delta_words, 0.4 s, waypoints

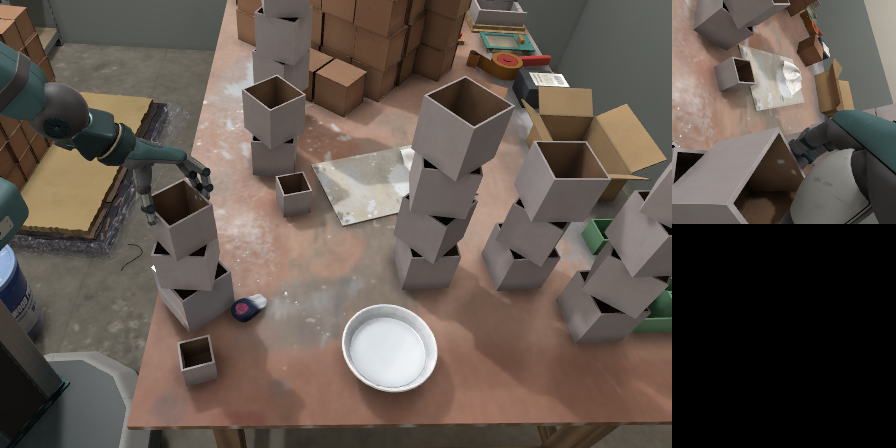R -219 628 592, 24 93 -28, 71 3 70, 81, tips 16 -1 125, 21 95 127, 4 94 126. Base. Camera 1709, 6 74 67, 100 -8 0

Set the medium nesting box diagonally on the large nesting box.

R up 1 tipaway 0 open 15t499488497i500512497m500513500 B500500500
